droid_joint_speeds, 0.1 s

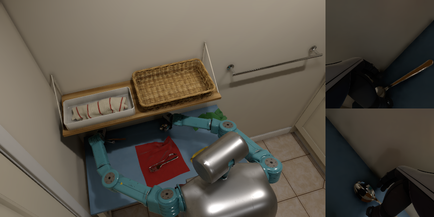R joints 88 -5 -86 52 41 -60 58, 674 69 28, 7 1 -100, 98 16 7, 51, tips 15 14 124, 21 80 126, 4 80 126. L joints 78 50 -62 47 85 -44 -18, 692 484 29, 10 -1 -99, -99 11 -10, 51, tips 15 -14 124, 21 -80 125, 4 -80 125. Torso joints 203. Base. Camera -212 324 1386, 59 -15 -79, -29 -96 -3

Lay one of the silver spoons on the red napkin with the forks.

[-0.02, 0.00, -0.02, 0.06, -0.04, 0.07, -0.04, 0.46, 0.000, 0.000, 0.000, 0.000, 0.000, 0.000, 0.000, 0.000, 0.000, -0.04, -0.02, 0.12, -0.14, 0.18, 0.02, -0.30, 0.47, 0.000, 0.000, 0.000, 0.000, 0.000, 0.000, 0.000, 0.000, 0.000, 0.000, 0.000, 0.000, 0.00]
